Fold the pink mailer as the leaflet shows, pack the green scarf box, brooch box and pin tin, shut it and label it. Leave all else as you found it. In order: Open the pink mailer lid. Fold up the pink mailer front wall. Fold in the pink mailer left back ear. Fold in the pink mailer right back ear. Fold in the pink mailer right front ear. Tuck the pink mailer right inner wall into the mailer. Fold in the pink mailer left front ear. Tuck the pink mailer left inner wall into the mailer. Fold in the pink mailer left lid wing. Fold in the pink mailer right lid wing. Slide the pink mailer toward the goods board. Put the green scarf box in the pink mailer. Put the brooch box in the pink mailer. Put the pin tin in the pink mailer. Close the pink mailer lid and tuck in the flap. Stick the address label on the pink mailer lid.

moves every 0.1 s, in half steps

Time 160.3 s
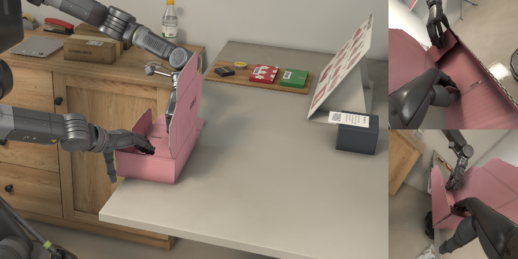C527 R467700586531593517561467572096t515488623i521606624m504606626r487607622l472604602e379632522 L496706637508600497520501598000t514460624i521447624m504448625r487448621l472449609e447648715

Rr500499500
hold
Rm500497500
hold
Rr500499500
hold
Rm500498501
Rr500499500
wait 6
Rm501497500r500499500
Rr501500500
Rr501500500
Rr500500501
Rr499500500
Rm500498501
Rm499498501
Rr500499500
hold
R510502496498494504500t500511501i500494501m500499500r500494500l500496502
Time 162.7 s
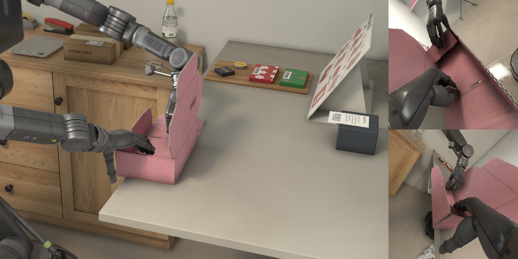C527 R467700586531594517561467572096t515488623i521606624m504607625r487607621l472604602e379632522 L496706637508600497520501598000t514460624i521447624m504448625r487448621l472449609e447648715

R519500488498482510500t500517502i500489502r500488500l500492504
R528500483499470514500t500516501i500488501r500499500l500492504
R532498482501466516500t500513500i500499500
R533498483501466516500t500503500i500498500m500499500r499497501l500500501
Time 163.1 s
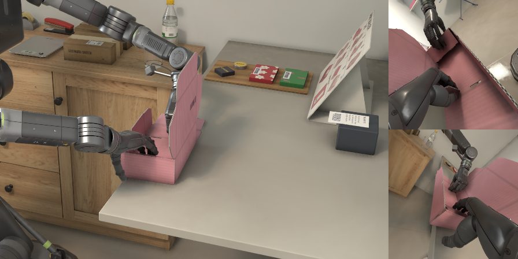C527 R470699583521596521550471582081t515506624i522599625m504606625r488604621l473596606e383637526 L496706637508600497520501598000t514460624i521447624m504448625r487448621l472449609e447649715

R533498483499466514500t500502500i499496501m500498500r500498501
R530500492492468512500t500506500i499489501m500492500l500499500
R527504500485470511500m500493500r500499500l500496502
R525510507480476510500r500499500
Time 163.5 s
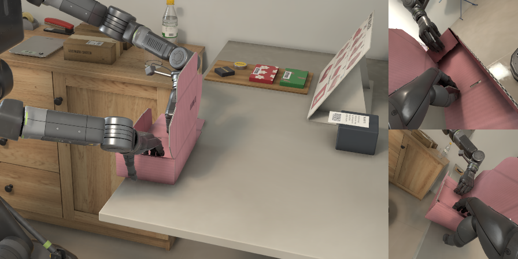C527 R475699582508598521533478592071t515511624i522596625m504600625r488602622l473594608e394638534 L496706637508600497520501598000t514460624i521447624m504448625r487448621l472449609e447648715

R522518507475482509500t500505500i499490501m500495500l499497501
R519522507475488509500t500505500m500495500r500499500l500496501e546478537
R518524505477494507500i500492500
R515520502483500505500t500503500i500494500m500497500l500498501
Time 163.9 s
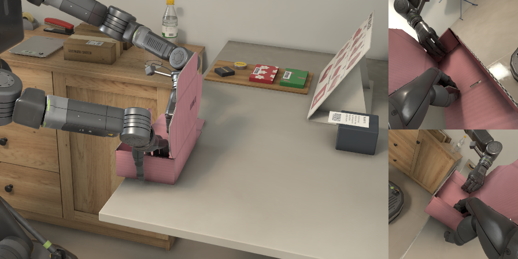C527 R478703583502600506524494597059t515517624i521589626m504594625r488600622l473589609e403634541 L496706637508600497520501598000t514460624i521447624m504448625r487448621l472449609e447648715

Rt500503500i500494500m500498500l500498500
Rt500503499i500495500m500497500l500497500
Rt500503499i500495500r500499500l500497500
Rt500503500i500495500m500497500l500498500
